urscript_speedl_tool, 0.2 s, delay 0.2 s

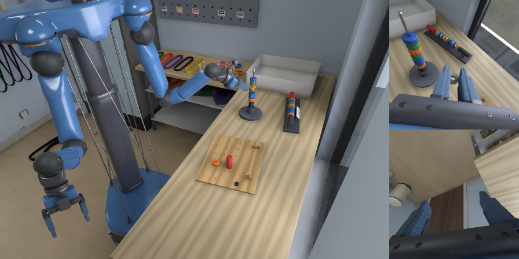R -459 762 473, 11 93 -36, 78 15 61, 94. L 226 712 1216, 79 57 20, 25 -1 -97, 19. Base. Camera 1003, -4 63 78, 100 6 0

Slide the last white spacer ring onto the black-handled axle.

speedl(in_tool([0.000, 0.000, 0.000, 0.00, 0.00, 0.00]), a=5) # right
rq_move(0) # right
speedl(in_tool([0.154, -0.170, 0.041, 0.33, -0.01, -0.22]), a=5) # left
rq_move(254) # left
set_base([0.000, 0.000, 0.00])
